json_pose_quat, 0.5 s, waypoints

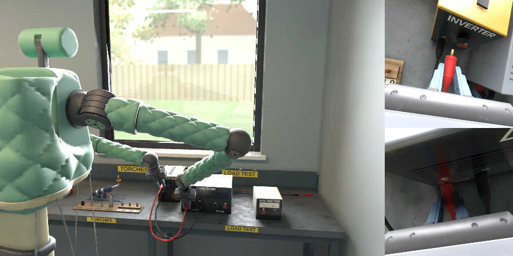R 607 -418 52, 44 8 -89, 17 -98 0, 21. L 643 -249 139, 48 -10 -87, 17 -96 20, 21. Base. Camera -909 -941 762, 94 30 -16, 31 -95 0
{"right": {"position": [0.607, -0.418, 0.052], "rotation": [0.020, -0.969, -0.085, -0.231], "gripper": 0.021}, "left": {"position": [0.643, -0.249, 0.139], "rotation": [0.079, 0.962, 0.108, 0.238], "gripper": 0.021}, "base": [0.000, 0.000, 0.000]}

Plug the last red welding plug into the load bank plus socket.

{"right": {"position": [0.623, -0.415, 0.053], "rotation": [0.022, -0.967, -0.084, -0.240], "gripper": 0.000}, "left": {"position": [0.642, -0.249, 0.141], "gripper": 0.000}, "base": [0.000, 0.000, -0.001]}
